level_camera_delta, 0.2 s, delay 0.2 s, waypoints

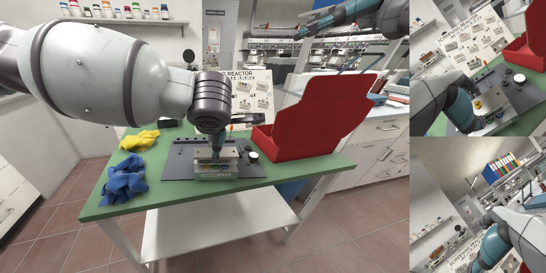R 266 -47 444, -71 26 66, 61 -24 75, 119, tips 21 -14 152, 30 130 154, 6 130 155. L 35 299 376, 2 100 4, 1 4 -100, 49, tips 20 -24 153, 34 -93 155, 9 -93 154. Camera 405, 0 54 84, 100 0 0

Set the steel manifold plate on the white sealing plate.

R500500500 L500515500500500500485t504461488i498519496m499518495
